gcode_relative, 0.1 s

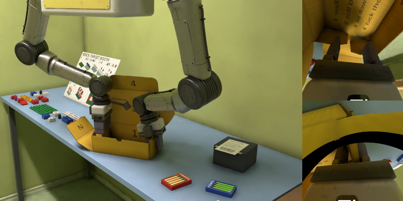R 248 -49 27, 7 -24 -97, 28 -93 26, 27. L 179 162 78, 0 0 -100, -92 -38 0, 58. Base. Camera -772 -730 556, 79 55 -27, 57 -82 1

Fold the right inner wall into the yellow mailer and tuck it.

T1 G91 G1 X0.0 Y-0.9 Z1.0 A-0.2 B-0.1 C-0.2 S17.6
T2 G91 G1 X0.0 Y0.0 Z0.0 A0.0 B0.0 C0.0 S58.0
